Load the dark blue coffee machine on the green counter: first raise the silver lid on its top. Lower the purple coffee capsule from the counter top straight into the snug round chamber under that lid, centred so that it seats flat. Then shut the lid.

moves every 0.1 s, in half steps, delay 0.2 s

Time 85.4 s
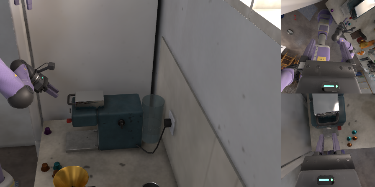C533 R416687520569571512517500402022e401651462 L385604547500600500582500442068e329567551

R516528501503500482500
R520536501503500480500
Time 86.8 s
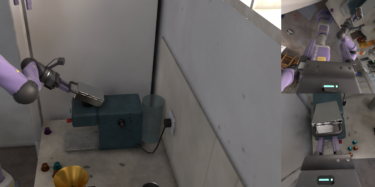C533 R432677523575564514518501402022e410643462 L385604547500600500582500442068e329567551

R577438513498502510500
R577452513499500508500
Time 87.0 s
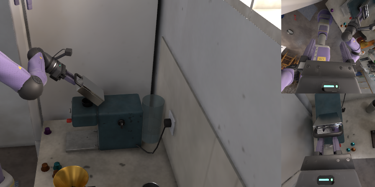C533 R440668524573567513518500402022e413639463 L385604547500600500582500442068e329567551

R575466511499500508500
R563480509501500506500
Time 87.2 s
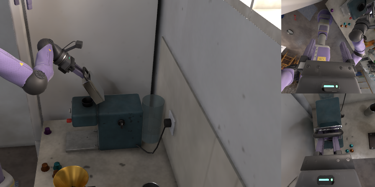C533 R449662526570570512517500401022e416636465 L385604547500600500582500442068e329567551

R546488506501500504500
R518494501
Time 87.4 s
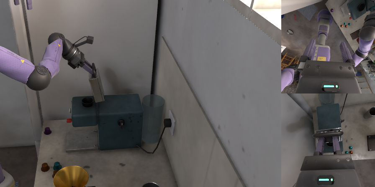C533 R458660527567573511517500401022e417634467 L385604547500600500582500442068e329567551

R494496499
R474490496
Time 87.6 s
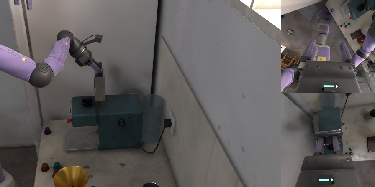C533 R462659528566574512517501401022e417633468 L385604547500600500582500442068e328567551

R465486494498500500500
R475490494
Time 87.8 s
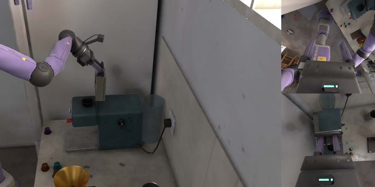C533 R461659528566574512517501401022e417633468 L385604547500600500582500442068e328567551

hold
hold
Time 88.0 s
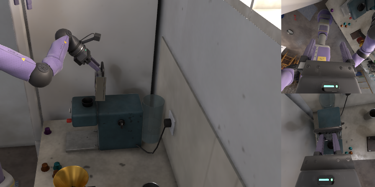C533 R458657527566574511517500401022e417633467 L385604547500600500582500442068e328567551

hold
R471490503500490502515e504492499
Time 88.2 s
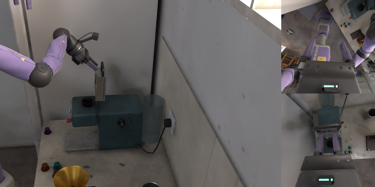C533 R457657527566574511517500401022e417633467 L385604547500600500582500442068e329567551

R442482504497480506500
R422488505492474509500
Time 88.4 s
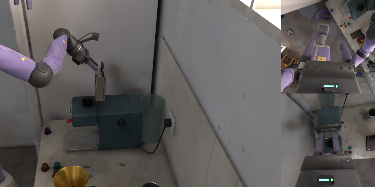C533 R457657527566574512518500402022e418632466 L385604547500600500582500442068e329567551

R409500508492468511500
R407518510492466511500
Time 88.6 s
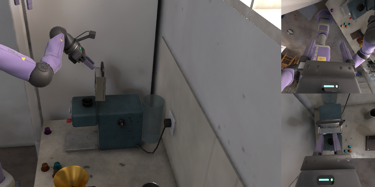C533 R450655528563576516527499404037e418632465 L385604547500600500582500442068e328567551

R411536511490464510500
R415556511490464512500
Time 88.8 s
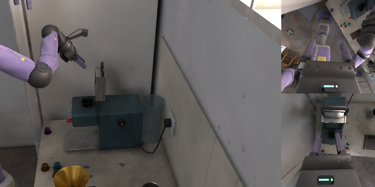C533 R440656529557579522539497408037e417633465 L384604547500600500582500442068e328567551

R417572510490466512500
R423582509492468511500
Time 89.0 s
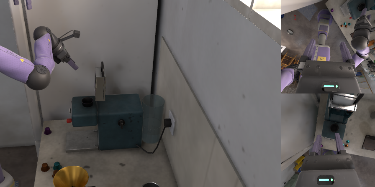C533 R430661530551582526551495414037e415636464 L385604547500600500582500442068e329567551

R432590508492468509500
R438594507492470509500
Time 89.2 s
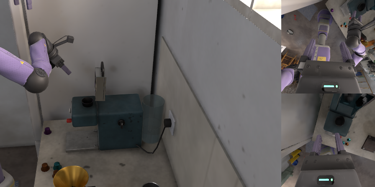C533 R422670531544585529562495422037e413640464 L385604547500600500582500442068e329567551

R442596508494474509500
R446598509494474509500e478526508
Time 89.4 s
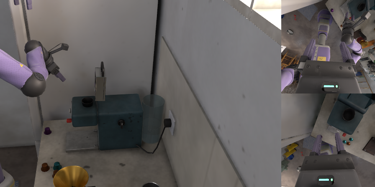C533 R415680533538587531571495429037e410643463 L385604547500600500582500442068e329567551

R446598507494474509500
R446596507494474509500
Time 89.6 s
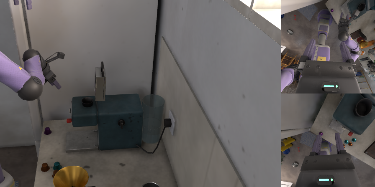C533 R409691534532589533577496437037e407646464 L385604547500600500582500442068e329567551

R446596505494474509500
R448594505495474507500
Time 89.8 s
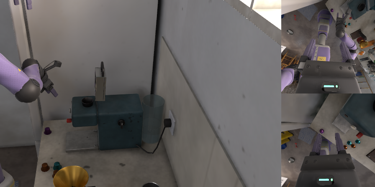C533 R404702535525591533583497445037e404650466 L385604547500600500582500442068e329567551

R450590506495476507500
R461570503495482505500
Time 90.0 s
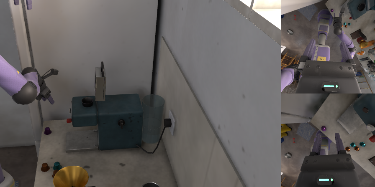C533 R398713535519592533588498453037e400653468 L385604547500600500582500442068e329567551

R473546501497488504500
R486522500
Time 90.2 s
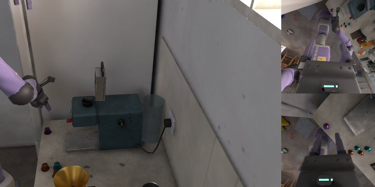C533 R393723536514593533592500461037e396655471 L385604547500600500582500442068e329567551

R492504499500498502500
hold
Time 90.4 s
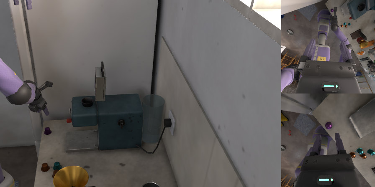C533 R391727537512594533593500465037e395656473 L385604547500600500582500442068e329567551

hold
R498500500
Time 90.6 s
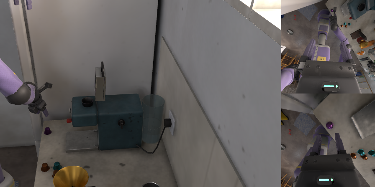C533 R391727536511594533594501465037e395656473 L385604547500600500582500442068e329567551

R498510500e491514503 L494508499e508528512
R496524499e482536497 L494526499e513558520
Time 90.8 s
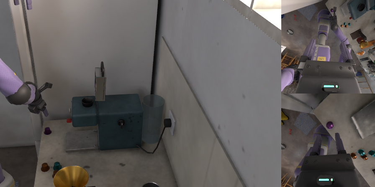C533 R391728536511594532594501465037e395656473 L385604547500600500582500442068e329567551

R496538499e474552496 L496542499e515574521
R498546500e472554497 L496548499e513574517
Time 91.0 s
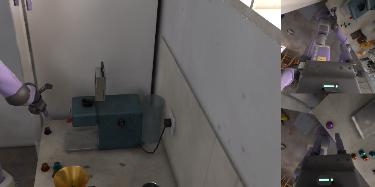C533 R391731536511594532594501465037e393660472 L385607547500600500582500442068e330573553

R498546498e476552500 L496546499e510568512
R496540497e480550500 L494540499e511564508
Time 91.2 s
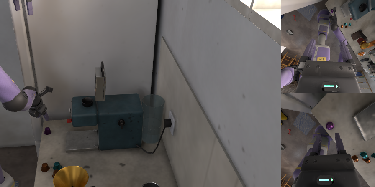C533 R391736537511594532594501465037e390666471 L385613547500600500582500442068e331581555

R496528497e482548497 L494530497e512556502
R496512499e484534497 L494514497e511538498
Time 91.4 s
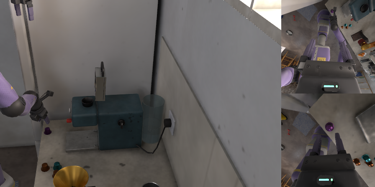C533 R391741536511594532594501465037e387671470 L385618547500600500582500443068e332588556

Re491512503 Le506516499
R498498500 L496500499
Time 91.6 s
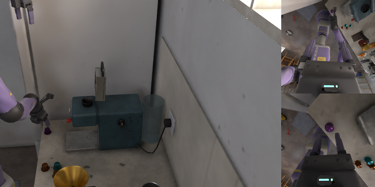C533 R391743536511594532594501465037e386676469 L385619547500600500582500443068e333592556

hold
hold
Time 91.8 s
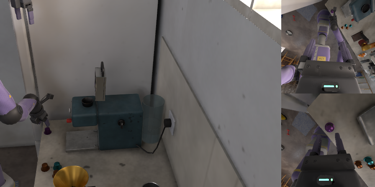C533 R391742536511594532594501465037e385676469 L385619547500600500582500442068e333592556

R504512511498500498500
R511526520
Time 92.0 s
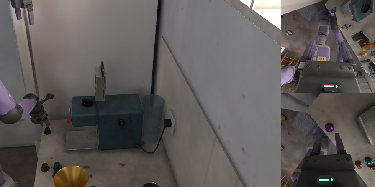C533 R391743536511594532594501465037e385675469 L385619547500600500582500442068e333592556

R508528514498500498500
R501528504
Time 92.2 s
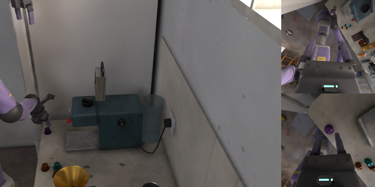C533 R393746539512594532594500465037e385675474 L385619547500600500582500442068e333592556

R498526500
R496522497
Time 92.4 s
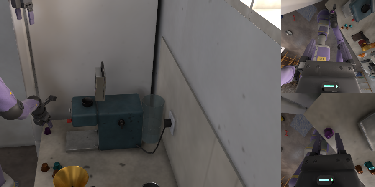C533 R393749540512594531594499465037e384676476 L385619548500600500582500442068e333592556

R496512499
hold
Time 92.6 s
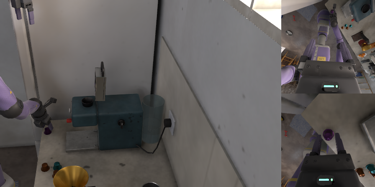C533 R393752540512594531594499465037e383676478 L385619547500600500582500442068e333592556

hold
hold
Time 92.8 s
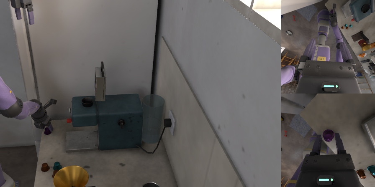C533 R393753540512594531594499465037e382675479 L385619547500600500582500442068e333592556

hold
hold
R496498497500500500482
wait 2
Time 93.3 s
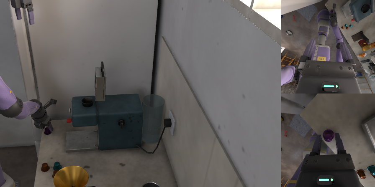C533 R393753540512594531594499465037e382676479 L385619547500600500582500442068e333592556

hold
R498494500
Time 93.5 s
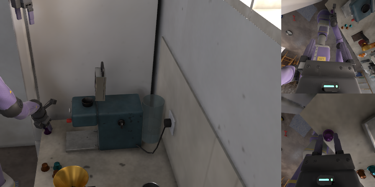C533 R393753540512594531594499465024e382676479 L385619547500600500582500442068e333592556

R498472500500500500492
R498446498
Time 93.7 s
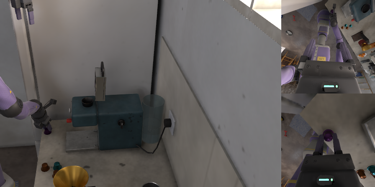C533 R393752540512594531594499465024e383676479 L385619547500600500582500442068e333592556

R503420496500502498500
R509402494500506498500
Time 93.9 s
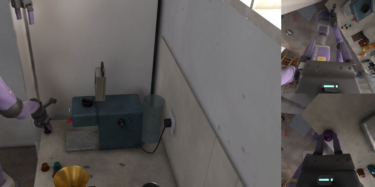C533 R393748540512594531594499465024e384675475 L385619547500600500582500442068e333592556

R520396489500514500500
R528396489500518500500
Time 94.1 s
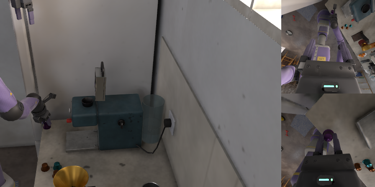C533 R394739539513594531593499464024e387675470 L385619547500600500582500442068e333592556

R537400486500522500500
R544404483500526500500
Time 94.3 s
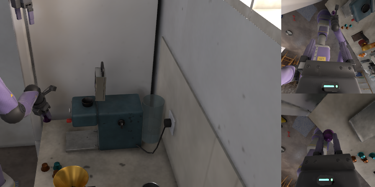C533 R397727538515594531591499458024e390673467 L385619547500600500582500442068e333592556

R548406482500528500500
R552406481500530500500
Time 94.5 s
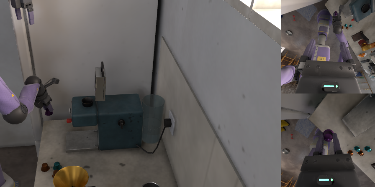C533 R401716536517594529587500450024e394672466 L385619547500600500582500442068e333592556

R558412480500532498500
R567418479500534498500
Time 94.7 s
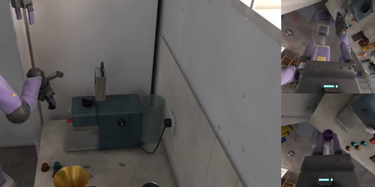C533 R407706534520594528581500441024e397670466 L385619547500600500582500442068e333592556

R577428479500538500500
R583442478500538500500
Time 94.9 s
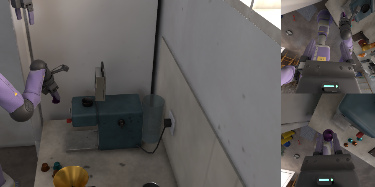C533 R414696532524594525573500432024e400668467 L385619547500600500582500442068e333592556

R589460477500538498500
R591476479500538498500
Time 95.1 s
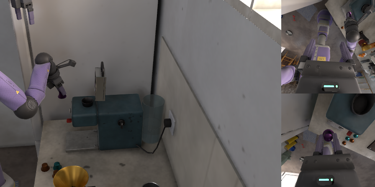C533 R423689530526594522562500422024e403665469 L385619547500600500582500442068e333592556

R582490482500532498500
R569502486500526498500
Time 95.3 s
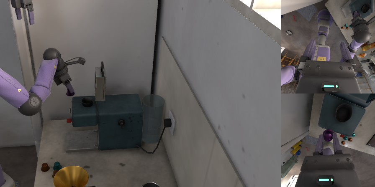C533 R434686528529594517551500414024e406663470 L385619547500600500582500442068e333592556

R542512491500516498500
R515518497
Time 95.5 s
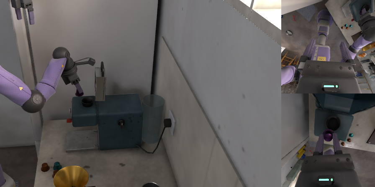C533 R443685526531594514540500409024e408661471 L385619547500600500582500442068e333592556

R500516498
R496512499
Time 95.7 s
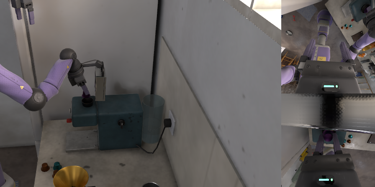C533 R447687525532594512536500407024e408661471 L385619547500600500582500442068e333592557

R496506499
hold
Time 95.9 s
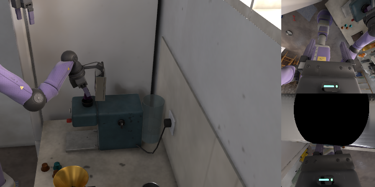C533 R447689525532594513536500407024e407661471 L385619547500600500582500442068e333592557

hold
hold
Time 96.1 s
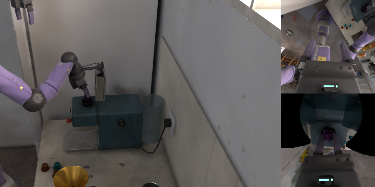C533 R447690526532594513536500407024e407661471 L385619547500600500582500442068e333592556

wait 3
R494506499
R494514499
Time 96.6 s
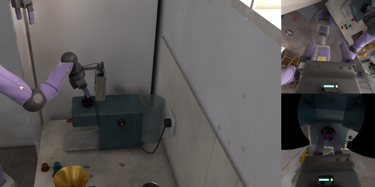C533 R447690526532594513536500407024e407661471 L385619547500600500582500442068e333592556

R496516501
R496516499
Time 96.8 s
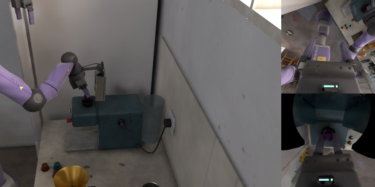C533 R447691525532594512536500407024e407662471 L385619547500600500582500442068e333592556

R496516499
R496512499
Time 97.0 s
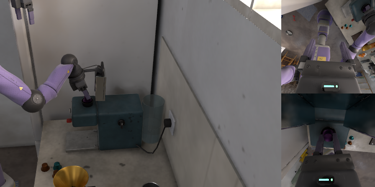C533 R447693526532594512536500407024e406662471 L385619547500600500582500442068e333592556

R494508499
R494506499
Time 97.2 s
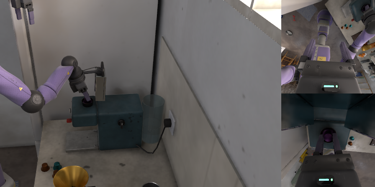C533 R447695526532594513536500407024e406663471 L385619547500600500582500442068e333592556

R496502497
hold
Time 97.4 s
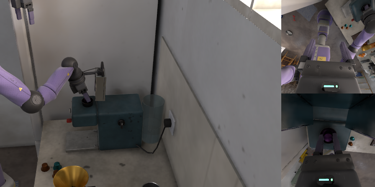C533 R447696526532594513536500407024e405663471 L385619547500600500582500442068e333592556

hold
hold
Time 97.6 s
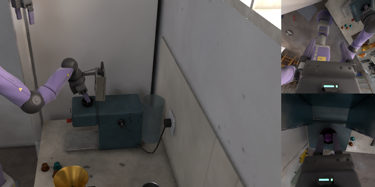C533 R447696526532594513536500407024e405663470 L385619547500600500582500442068e333592557

R496498499500500500510
R496498499500500500507
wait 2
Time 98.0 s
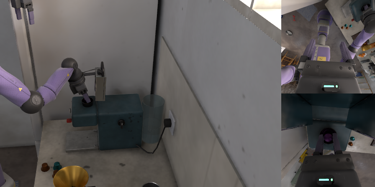C533 R447696526532594513536500407024e405663471 L385619547500600500582500442068e333592556

R496484499
R496462499
